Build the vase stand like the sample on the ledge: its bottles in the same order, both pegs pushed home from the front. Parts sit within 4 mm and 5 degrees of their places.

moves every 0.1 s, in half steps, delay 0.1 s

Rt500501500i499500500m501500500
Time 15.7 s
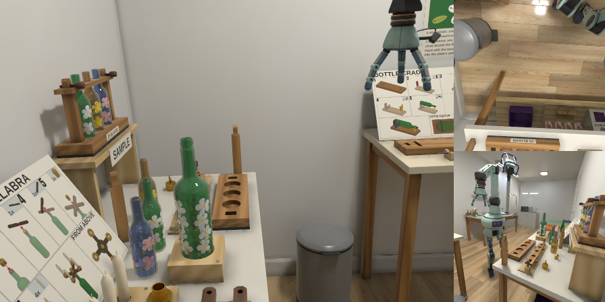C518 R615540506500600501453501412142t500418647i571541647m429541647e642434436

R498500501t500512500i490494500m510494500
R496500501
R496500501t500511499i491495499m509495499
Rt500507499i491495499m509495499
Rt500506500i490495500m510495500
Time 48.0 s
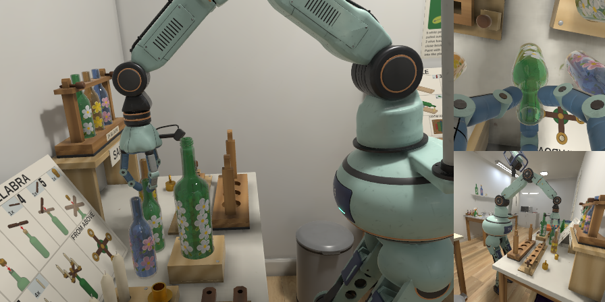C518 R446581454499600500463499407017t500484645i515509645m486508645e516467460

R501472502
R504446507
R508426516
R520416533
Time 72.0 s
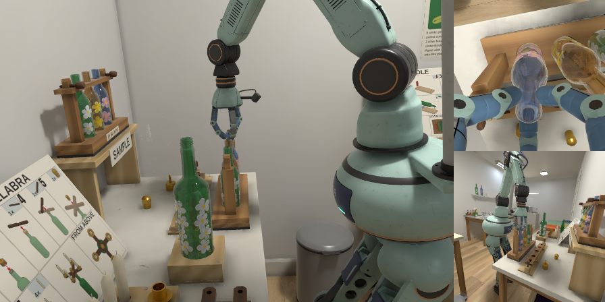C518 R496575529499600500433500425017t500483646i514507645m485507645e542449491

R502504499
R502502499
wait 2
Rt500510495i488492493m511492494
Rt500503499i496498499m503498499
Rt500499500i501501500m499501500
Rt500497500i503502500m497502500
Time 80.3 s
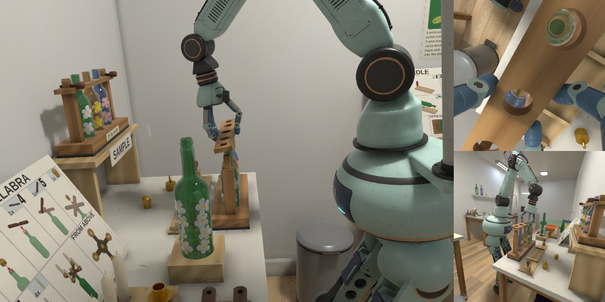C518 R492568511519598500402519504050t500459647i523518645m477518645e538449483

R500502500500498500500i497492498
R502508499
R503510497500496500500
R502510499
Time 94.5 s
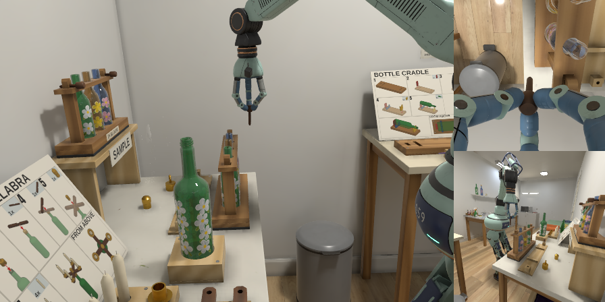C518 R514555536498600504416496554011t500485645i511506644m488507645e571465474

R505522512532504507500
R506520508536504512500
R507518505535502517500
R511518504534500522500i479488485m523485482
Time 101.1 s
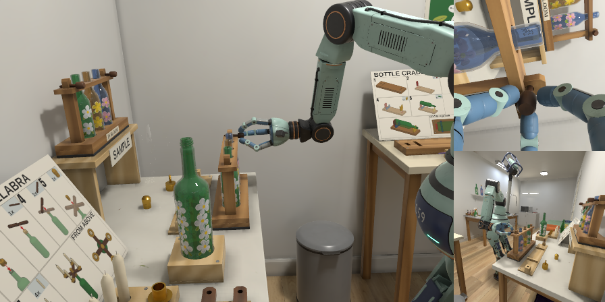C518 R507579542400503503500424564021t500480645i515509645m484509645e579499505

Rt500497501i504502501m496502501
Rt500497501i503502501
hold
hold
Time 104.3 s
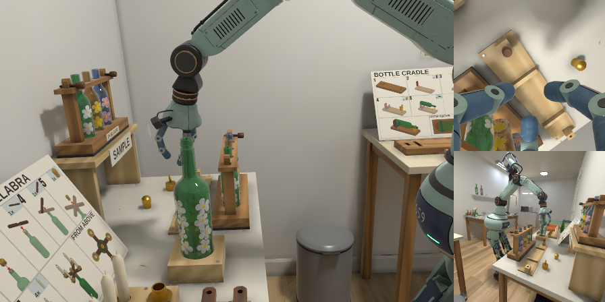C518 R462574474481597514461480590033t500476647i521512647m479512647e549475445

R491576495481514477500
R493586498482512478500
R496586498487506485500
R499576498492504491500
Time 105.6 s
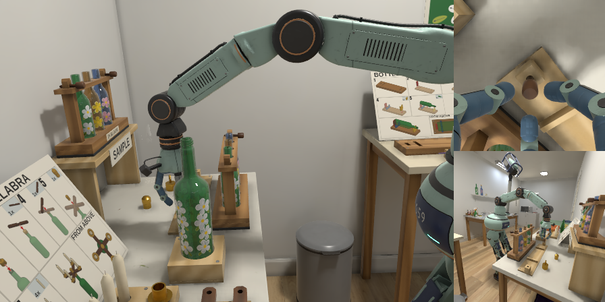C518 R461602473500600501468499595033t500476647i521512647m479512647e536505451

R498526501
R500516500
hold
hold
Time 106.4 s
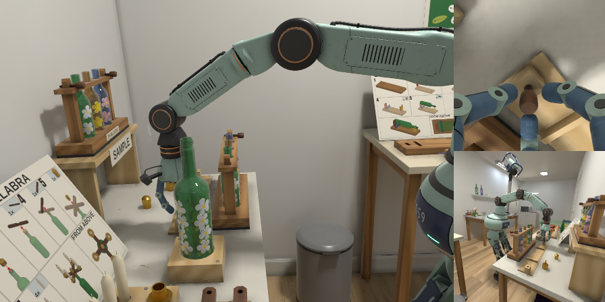C518 R460607473500600501469499595021t500483647i516509647m483510647e536508451

Ri497498498m503498498
Rt500508497i490494495m509495495
Rt500514493i483490490m516491490
Rt500517491i480488487m520489488
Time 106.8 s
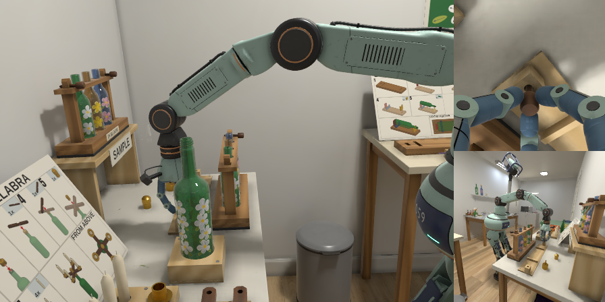C518 R460607473500600501469499595014t500486646i512507646m486508646e536508451

Ri481489488
Rt500515492m518489489
Rm517489489
hold
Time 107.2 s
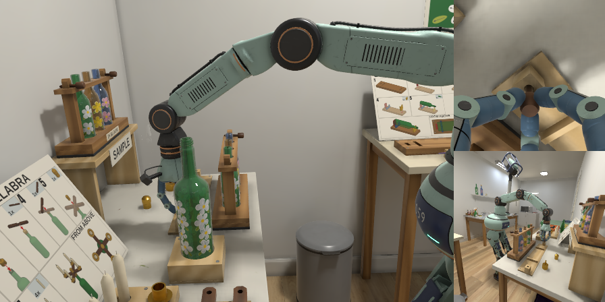C518 R460607473500600501469499595012t500487646i512507646m487508645e536508451

hold
R500488500t500514493i482490489m517490490
R500472500
R500450500501500502500
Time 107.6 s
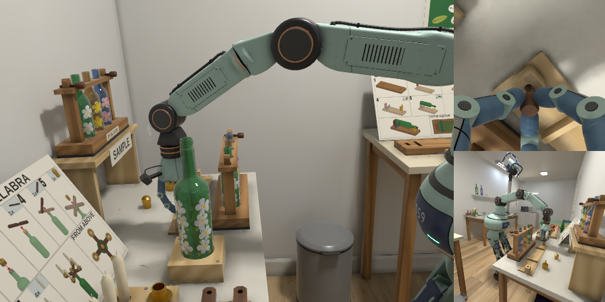C518 R460605473500600501469499595012t500487646i512507646m487508645e536506451

R500428500503500503500
R502412499507498512500
R503406497512498521500
R506416495515498527500
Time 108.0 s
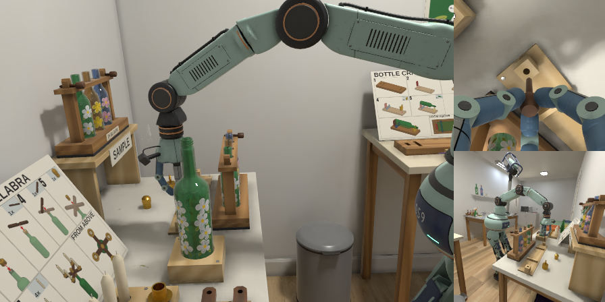C518 R460589473492600505468493595012t500487646i512507646m487508646e542487448

R509430495514496530500i483490490m516490491
R509440495514494530500
R509444495513492531500
R511450494510492531500t500513493i484491490
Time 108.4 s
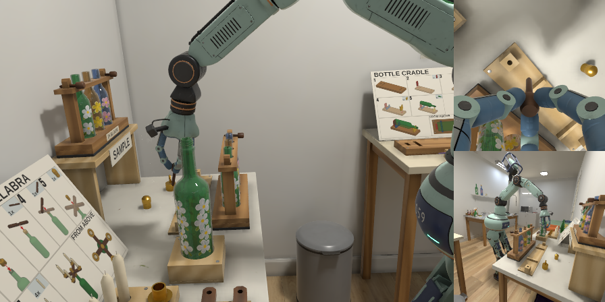C518 R462574472470594515469475592012t500487646i512507646m487508646e553468443

R512450493510492534500m515490491
R517452489508492532500
R520452486507492533500
R529456481504490533500
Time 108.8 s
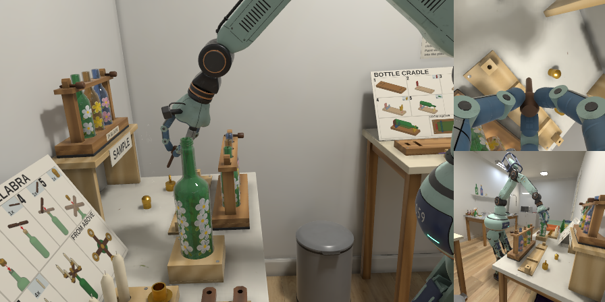C518 R464562470446582519471461587012t500487646i511507646m487508646e565456441

R538466476501488533500
R548486470498486533500
R557508465494486531500
R565520472492488530500
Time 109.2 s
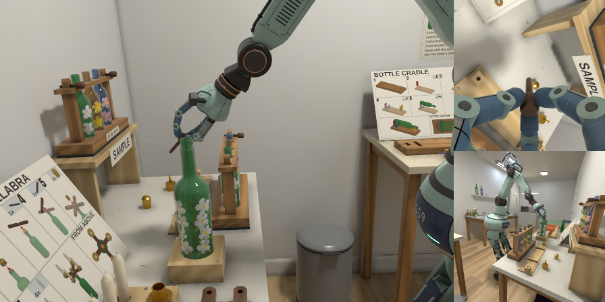C518 R473557464426566513474454585012t500487646i511507646m487508646e573449440

R568526482486490530500
R571528495483494530500
R570528506479498528500
R568528513476500528500
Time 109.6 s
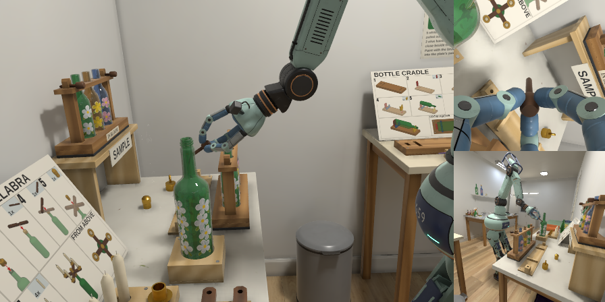C518 R488562460413549502479458588012t500487646i511507646m487508646e571452446

R561526517475504526500
R554524521475506526500
R552522522475508526500
R549522524475508523500
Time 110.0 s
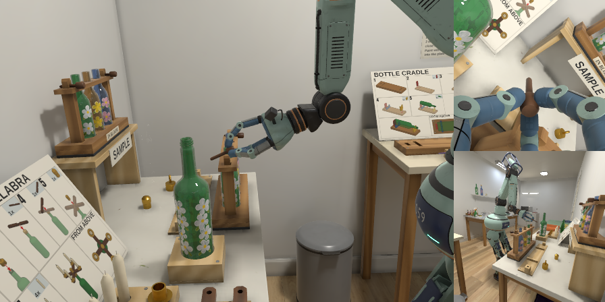C518 R501567464405531498488472595012t500487646i511507646m487508646e564463460

R547522526475508523500
R547522526475510523500
R549524527474512522500
R551528533477514519500
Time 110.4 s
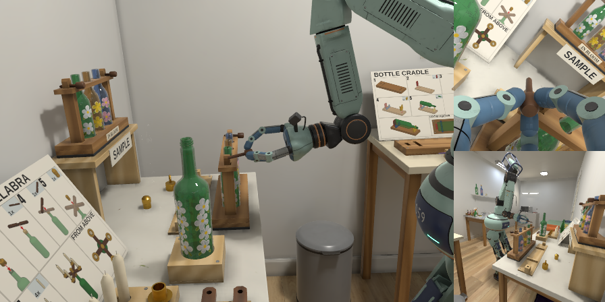C518 R512571470401514500499490600012t500487646i511507646m487508646e559480475

R546530537483516514500
R520526530491510510500
R495520522498504510500
R479510512504500507500
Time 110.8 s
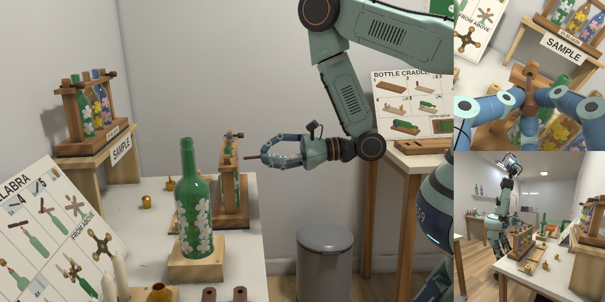C518 R519577477400504507507502600012t500487646i511507646m487508646e558493484

R477504504504498505500
R486500502
R496500501
hold
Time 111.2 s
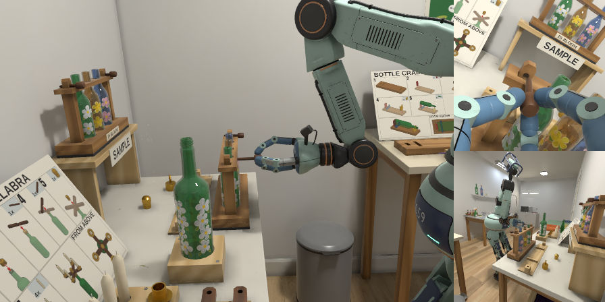C518 R516578478400501507507500600012t500487646i511507646m487508646e557494483

hold
R499502498
R494506499t499513493i485491491m515491491
R492508499500498500500
R492506499
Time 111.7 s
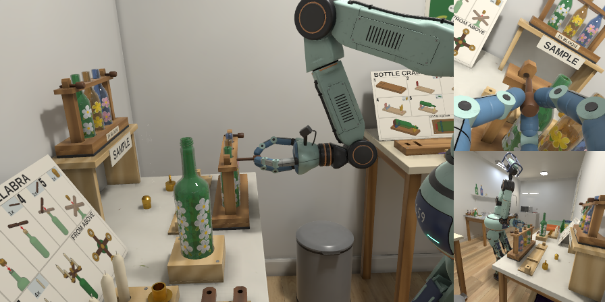C518 R515578478400501507507500600012t500487646i511507646m487508646e556495483

R492504499
R490502501
R490500501
R490500501
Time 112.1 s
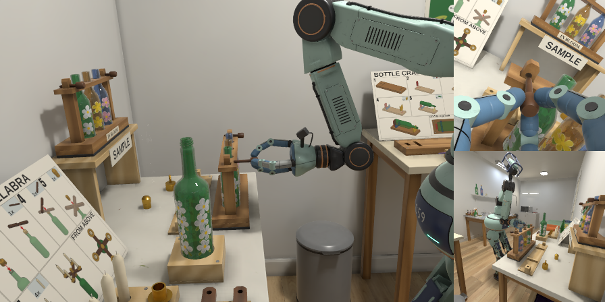C518 R513579478400501506506500600012t500487646i511507646m487508646e555495482

R490500501
R490500501
R489500499
R489500499
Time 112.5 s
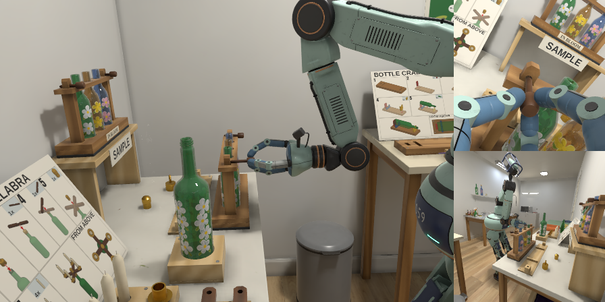C518 R511579478400501506506500600012t500487646i511507646m487508646e554494480

R488500502
R488500502
R490500501
R490500501
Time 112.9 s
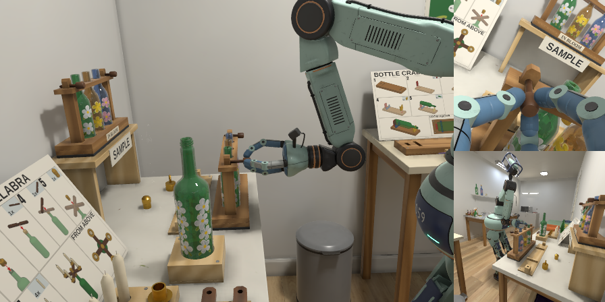C518 R508579478400501506506500600012t500487646i511507646m487508646e553494479

R490500501
R489500499
R489500499
R490500501
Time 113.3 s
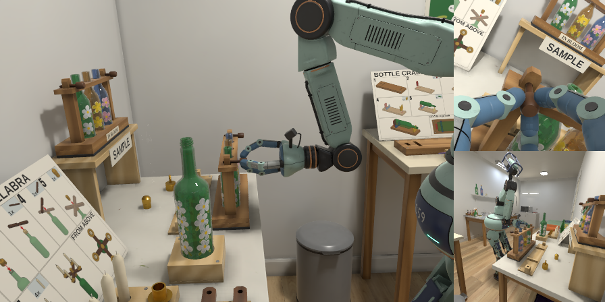C518 R506579478400501506506500600012t500487646i511507646m487508646e553494478

R493500501
R496500501
hold
hold
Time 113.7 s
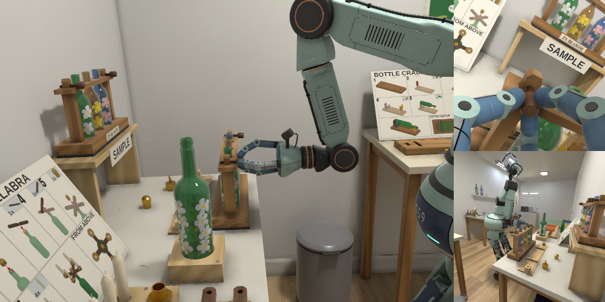C518 R504579478400501506506500600012t500487646i511507646m487508646e552493477

Rt499510495i489493493m511494494
Rt500504498i496498498m504498498
Rt500499500i501501500m499500500
Rt500497500i502501500m497501500
Rt500495500i504502500m496502500
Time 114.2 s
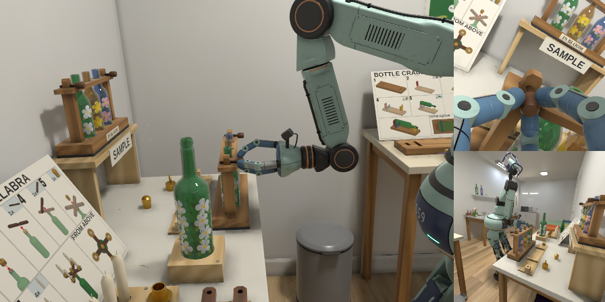C518 R504579478400501506506500600015t500485646i513508646m485509646e552493477

Rt500491500i508504500m493504500
hold
Rm497502500
hold
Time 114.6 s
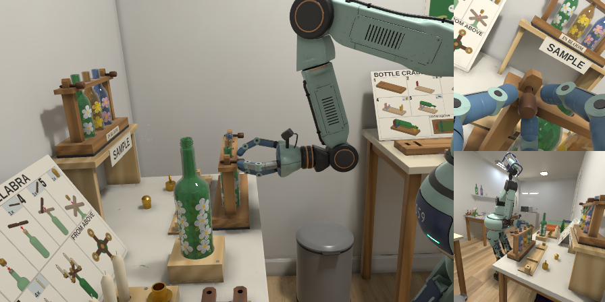C518 R504579478400501506506500600031t500477646i520512646m479512646e552493477

hold
hold
R512500498
R524498498
R533494499
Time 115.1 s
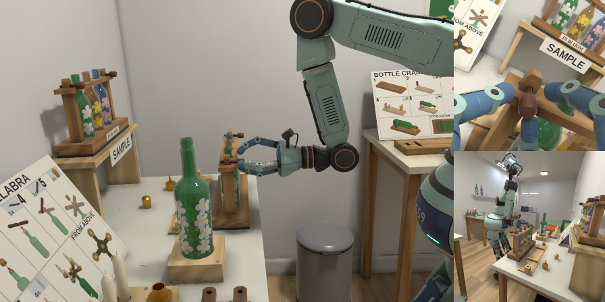C518 R506579478400501506506500600032t500476646i521512646m479512646e553494478

R533486499t500493500i506503500m494503500
R521462501t500481500i516509500m484509500
R507438499t500479500i518510500m482510500
R497420500t500485500m486508500
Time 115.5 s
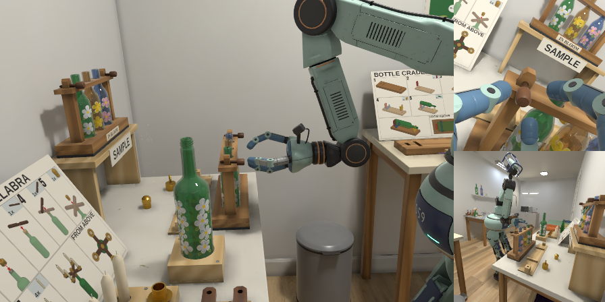C518 R512573478400501506506500600053t500464646i529517647m471517646e558486479

R490410501
R490414501
R490422501
R493444501
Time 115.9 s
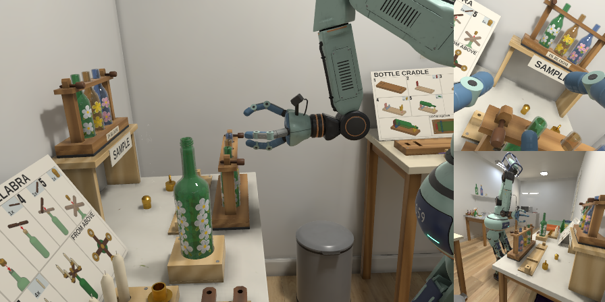C518 R510554478400502506506500600075t500454646i539523646m461523646e567465469

R497466500
R497484500
hold
hold
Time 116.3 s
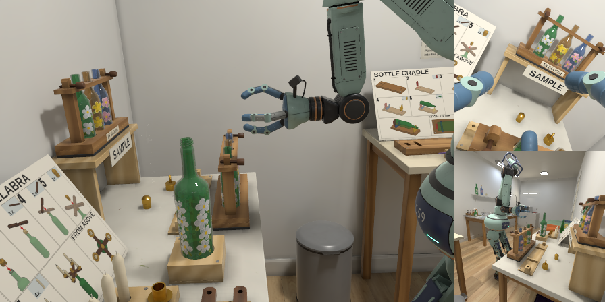C518 R509548478400501506506500600075t500454646i540523646m460523646e570461466

hold
hold
hold
hold
